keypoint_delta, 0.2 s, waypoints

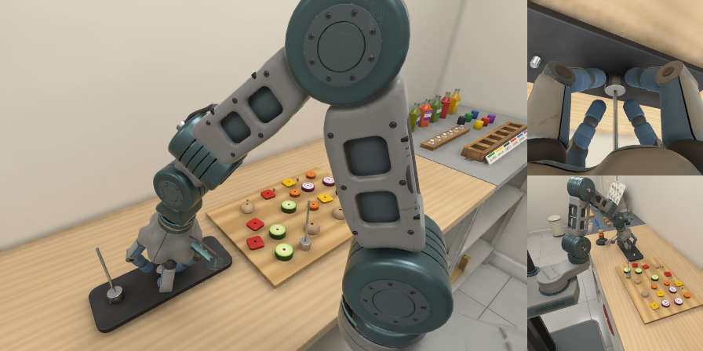R -207 472 426, -35 91 20, -92 -29 -28, 39, tips 0 -29 158, 30 0 158, 0 29 157, -31 0 158. Base. Camera 516, 0 52 86, 100 1 0

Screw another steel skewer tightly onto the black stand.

R493466503517504495507507494i500500500m500500500r502500500
